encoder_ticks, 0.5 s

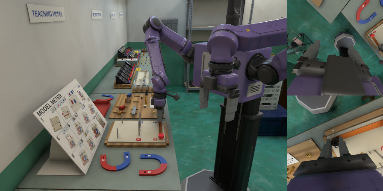R joints 131 20 34 124 -57 -47 130, 380 -120 41, 0 0 -100, 68 73 0, 26. L joints 161 49 26 105 -22 -98 59, 463 315 278, 0 0 -100, 0 -100 0, 94. Torso joints 728. Base. Camera 947 730 558, -45 -82 -35, -87 49 -2
3536,2275,2434,3462,1394,1515,3529,26,3882,2602,2341,3247,1795,935,2715,94,728,0,0,2048

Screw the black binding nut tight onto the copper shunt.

3552,2246,2416,3460,1417,1546,3652,0,3881,2601,2342,3244,1796,933,2714,94,727,0,0,2048
